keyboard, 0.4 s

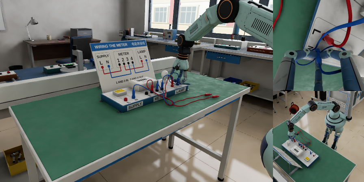R 260 369 1157, -7 99 9, -55 -11 83, 8, tips 0 -14 133, 10 7 132, -9 5 131. Base. Camera 423, 1 35 94, 100 -2 0

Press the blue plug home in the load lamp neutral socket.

> r6 x6 thumb 0 -21 14 index 25 14 20 middle -25 15 21
